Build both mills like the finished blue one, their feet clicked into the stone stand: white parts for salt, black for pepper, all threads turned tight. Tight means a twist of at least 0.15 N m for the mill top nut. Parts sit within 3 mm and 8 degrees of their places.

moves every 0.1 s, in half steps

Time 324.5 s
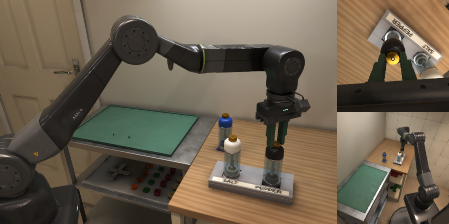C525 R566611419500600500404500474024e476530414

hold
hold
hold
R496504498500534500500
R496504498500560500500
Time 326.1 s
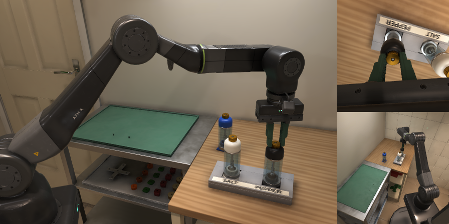C525 R566611419500600500400500505023e476530414

hold
R501504498500500500500
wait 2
R498502499
R496500500500500500519
hold
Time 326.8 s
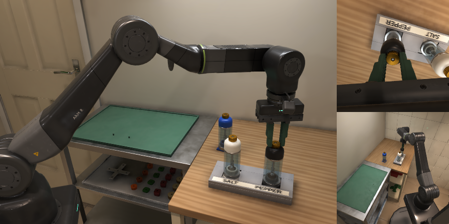C525 R566611419500600500400500505023e476530414

hold
hold
R498496499
R498484499
R498468499
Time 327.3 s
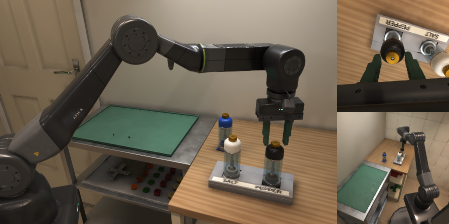C525 R566610419500600500400500505042e476530414

R498440499
R498418499
R498408499
R497412501
R497434501
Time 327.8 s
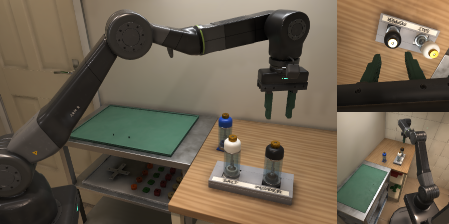C525 R566588419500600500400500505042e474527413

R496458498
R496480498
R498492499
hold
hold
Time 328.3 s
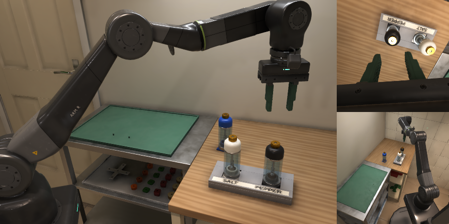C525 R566584419500600500400500505042e474527413

hold
hold
hold
hold
hold
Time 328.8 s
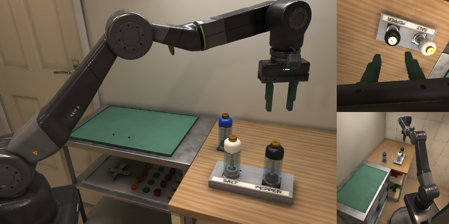C525 R566584419500600500400500505042e474527413

done
